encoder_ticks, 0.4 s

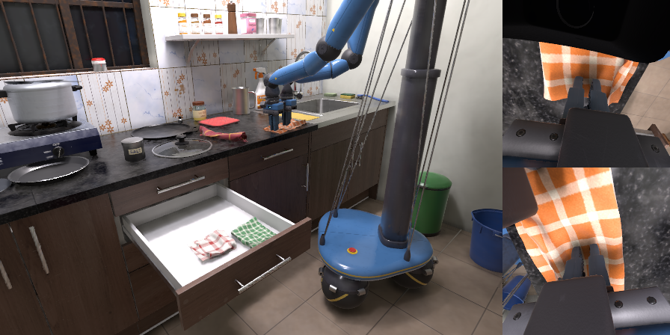R joints -9 3 79 3 -82 -49, 435 -149 815, -1 5 -100, 84 -54 -4, 12. L joints -31 27 45 2 -74 -92, 483 -40 816, -5 -2 -100, -85 53 4, 11. Torso joints 818. Base. Camera 267 1377 1182, 22 -90 -37, -97 -22 -4
1948,2077,2946,2083,1119,1490,12,1692,2350,2563,2076,1207,1006,11,818,0,0,2048

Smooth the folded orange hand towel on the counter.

1941,2069,2952,2083,1122,1497,27,1692,2338,2581,2076,1201,1007,23,818,0,0,2048
